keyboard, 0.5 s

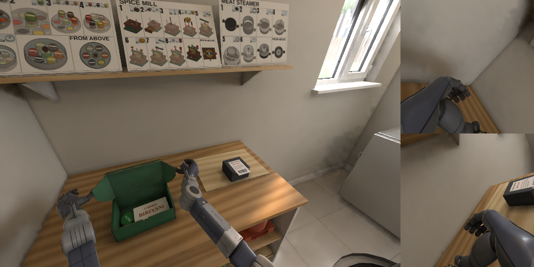R -94 505 600, -67 26 70, 72 1 69, 54, tips 15 10 124, 21 79 125, 4 79 125, -13 80 122, -28 82 109. L -467 503 430, -8 26 96, 100 0 9, 54, tips 15 -11 124, 21 -80 125, 4 -79 126, -12 -80 122, -27 -82 109. Base. Camera 673, 0 48 88, 100 0 0

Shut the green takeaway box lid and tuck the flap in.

R> a22 f1 s36 q10 x2 thumb 0 3 0 L> d33 f1 s5 e8 x1 thumb 0 -2 0
